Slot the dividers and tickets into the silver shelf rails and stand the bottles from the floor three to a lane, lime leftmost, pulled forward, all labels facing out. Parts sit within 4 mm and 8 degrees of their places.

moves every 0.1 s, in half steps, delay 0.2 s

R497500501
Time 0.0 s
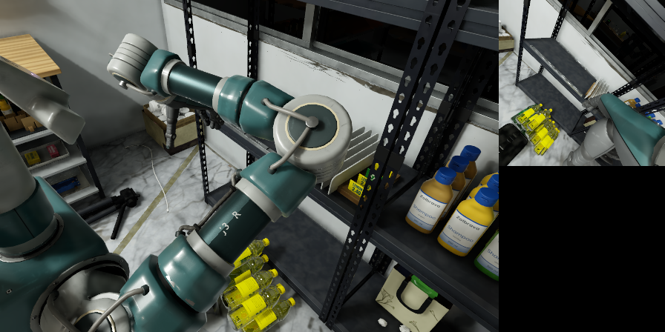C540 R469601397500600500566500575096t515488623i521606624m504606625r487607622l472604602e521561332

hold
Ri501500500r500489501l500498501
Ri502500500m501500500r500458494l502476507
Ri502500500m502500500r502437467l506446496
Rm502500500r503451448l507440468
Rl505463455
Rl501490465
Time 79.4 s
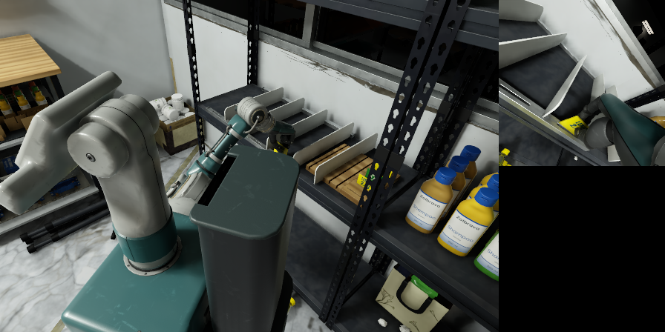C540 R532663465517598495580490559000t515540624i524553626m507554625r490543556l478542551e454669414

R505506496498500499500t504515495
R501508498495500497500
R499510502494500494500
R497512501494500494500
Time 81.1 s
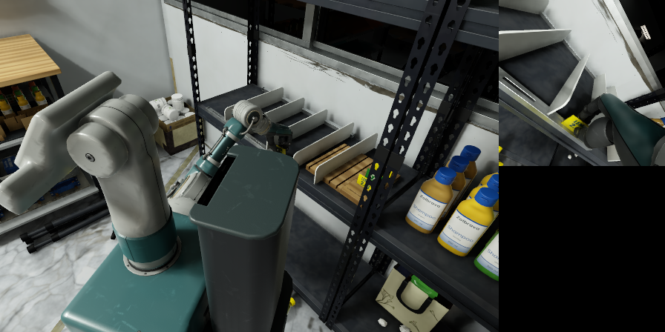C540 R531666465521597490579489560000t516540624i524553626m507554625r490543556l478542551e453671412

R506512490515502506500
R503502495
hold
Rt500514495
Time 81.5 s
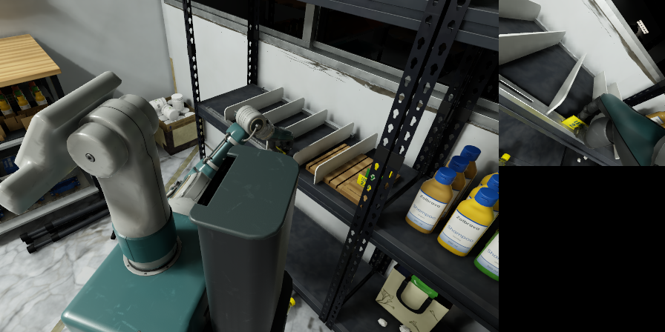C540 R532667464517599501581486557000t516540624i524553626m507554625r490543556l478542551e451672410

Rt500512495i498493497m499492496
Rt500505499i499497499m499497499
Rt501500500i500501500m500501500
Rt500499500i500501500m500501500
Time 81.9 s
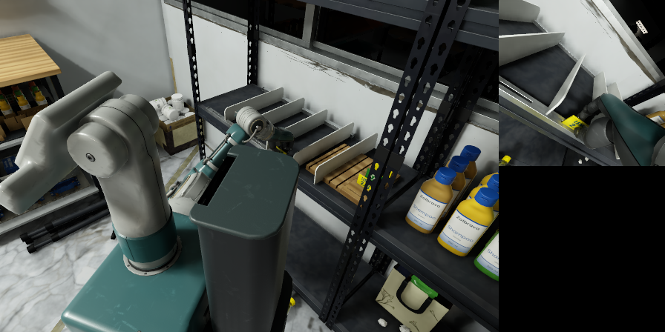C540 R532667464517598501581485557000t516540624i524553625m507554625r490543556l478542551e451672410

Rt500499500i500502500m500502500
Rt500498500i500502500m500502500
Rt500496500i500505500m500504500
Rt499494500i500507500m500506500r500499502l500499501
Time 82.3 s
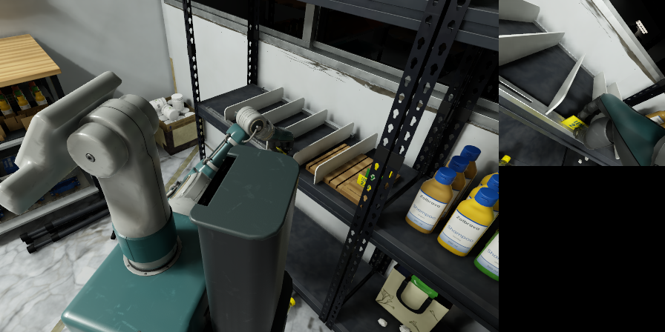C540 R532667464517598501581485557003t516538624i524555626m507556626r490543556l478542551e451672410

Rr500498506l500498505
Rr500498505l500499504
Rr500497504l501499506
Rr500498503
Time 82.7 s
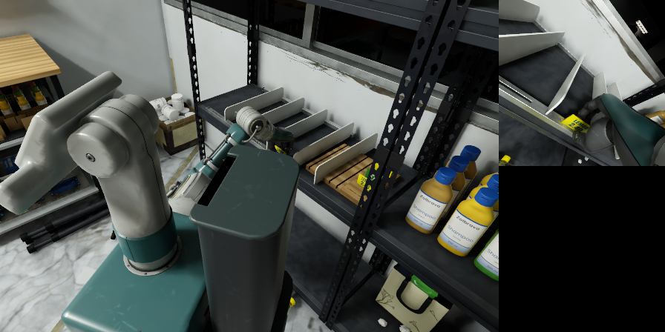C540 R532667464517598501581485557014t516533624i524561626m507562626r490542558l478540552e451672410

R501498498r500499503l501499504
R501478498l500500502
R501452498r500500502
R518428492497500494500r500501501
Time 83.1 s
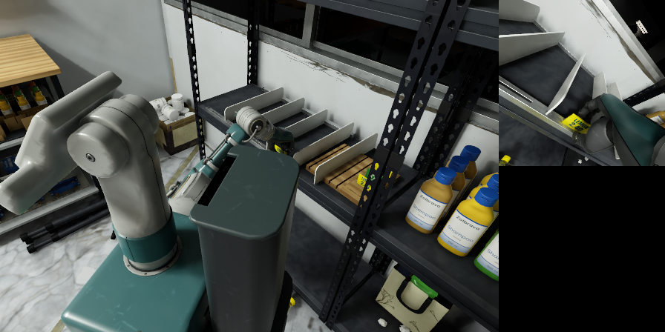C540 R532667464517598501581485557015t516532624i524562626m507563626r490539563l479539558e451672410

R542416488493498484500r500501501
R572430475485496478500r500501501
R596456463480496474500e572494524
R608476450475500483500e575490523
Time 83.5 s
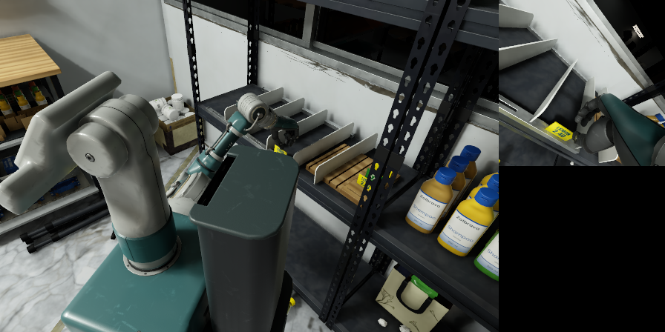C540 R538652462525597497579482559016t516532624i524562626m507563626r490540565l478539559e460666418

R609484441471502494500e573474529
R607486435473502503500
R607486433477502507500
R604480429490502508500
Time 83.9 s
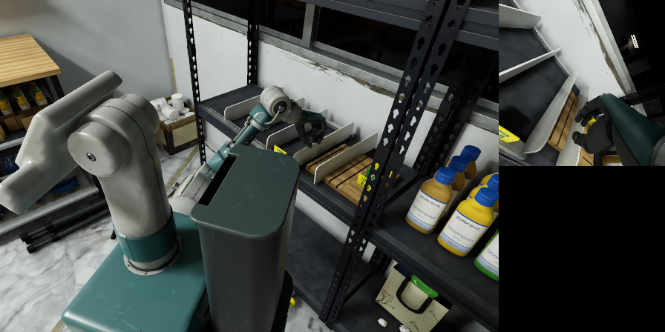C540 R558647452533592480577485562016t516532624i524562626m507563626r490540566l478539559e472663422

R602472428505500507500
R598480432517498507500
R589498439522498506500
R564524454519500504500
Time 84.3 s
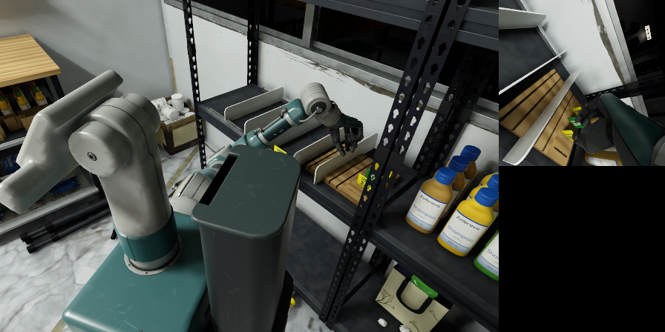C540 R583642434526593475578495562016t516532624i524562626m507563626r490540566l478539559e490644431

R538546471512500503500e517480503
R518550485e504506498
R509536493
R502520497501500498500
